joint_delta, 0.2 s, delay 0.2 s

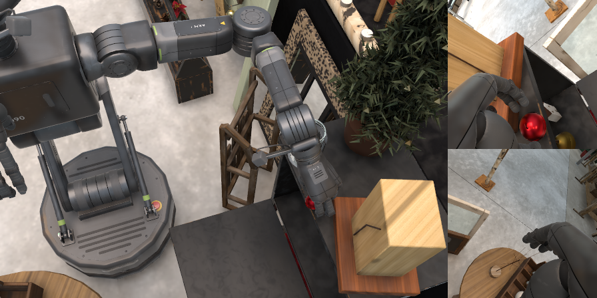R joints 153 9 -88 78 -70 100 -109, 367 41 1315, 0 0 -100, 100 0 0, 96, tips 15 -12 123, 21 106 124, 4 106 125, -13 107 122, -28 104 102. L joints 3 85 9 96 69 -64 13, 456 577 934, -2 16 -99, -99 -14 0, 50, tips 15 -15 124, 24 -80 125, 6 -80 125, -10 -40 66, -21 -39 59. Torso joints 241. Camera 773 258 1938, -45 14 -88, 31 95 -1

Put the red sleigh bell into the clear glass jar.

R499501500502500499501500 L478486507499484514500499t500500500i500502500m501501500r500500501l500500500
